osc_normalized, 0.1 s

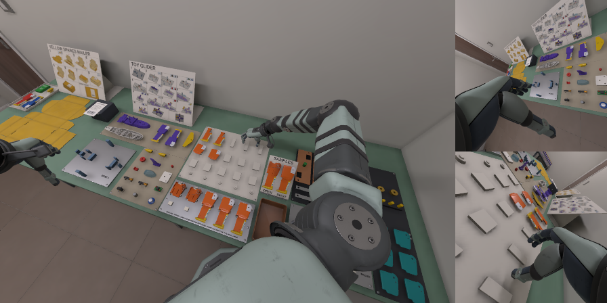R 522 -432 53, 7 -2 -100, 79 61 4, 59, tips 13 3 105, 20 75 106, 5 76 105, -8 34 55. L 516 209 391, 0 0 -100, -100 0 0, 81, tips 13 10 103, 18 -89 104, 3 -89 105, -11 -90 102. Base. Head -31 54. Camera 111 -44 749, 50 -30 -81, -52 -85 0

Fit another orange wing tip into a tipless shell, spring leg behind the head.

[0.000, 0.003, 0.002, 0.000, 0.000, 0.000, -0.48, 0.000, 0.000, 0.000, 0.000, 0.000, 0.000, 0.000, 0.000, 0.000, 0.000, 0.000, 0.000, -0.001, 0.004, 0.000, 0.000, 0.000, 0.000, -1.00, 0.000, 0.000, 0.000, 0.000, 0.000, 0.000, 0.000, 0.000, 0.000, 0.000, 0.000, 0.000, 0.089, 0.080, -0.006, 0.000, 0.000]
